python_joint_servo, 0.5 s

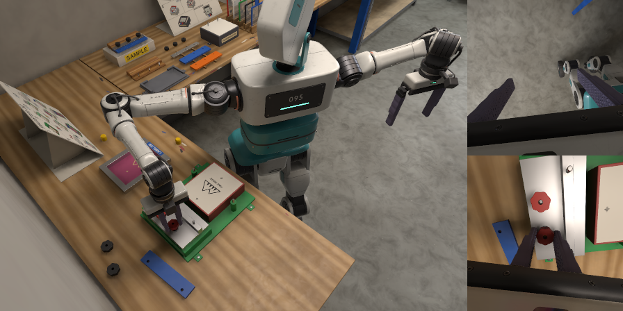R joints 67 99 -68 118 -87 87 5, 313 -469 87, 0 0 -100, -25 97 0, 34. L joints 157 78 -117 123 123 -115 49, 279 349 289, 0 0 -100, 0 -100 0, 128. Torso joints 375. Base. Camera 888 -418 1026, -64 18 -75, 29 96 -2
right.servo_j([1.167, 1.731, -1.190, 2.061, -1.524, 1.526, 0.090])
right.gripper.move(0.034)
left.servo_j([2.735, 1.358, -2.040, 2.140, 2.152, -2.004, 0.856])
left.gripper.move(0.128)
torso.move(0.375)
base.move(0.000, 0.000, 0.000)

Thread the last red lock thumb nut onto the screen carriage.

right.servo_j([1.206, 1.725, -1.220, 2.057, -1.526, 1.538, 1.186])
right.gripper.move(0.024)
